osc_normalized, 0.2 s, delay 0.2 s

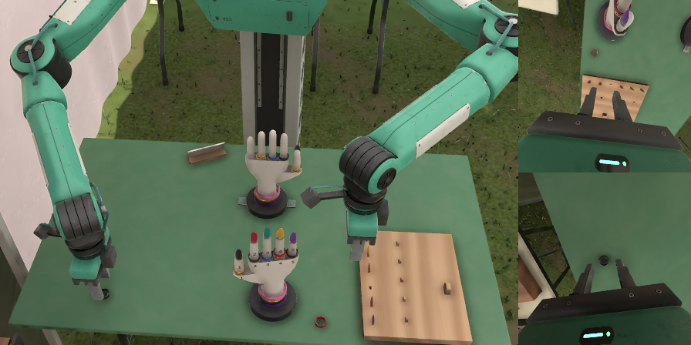R 732 -233 39, 0 0 -100, -100 -8 0, 43. L 679 265 198, 0 1 -100, -100 -9 0, 31. Base. Camera 1388 207 1094, -69 -12 -71, -16 99 -1

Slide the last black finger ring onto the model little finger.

[0.000, 0.003, 0.002, 0.000, 0.000, 0.000, 0.23, 0.000, 0.000, 0.000, 0.000, 0.000, 0.000, 0.44, 0.000, 0.000, 0.000]
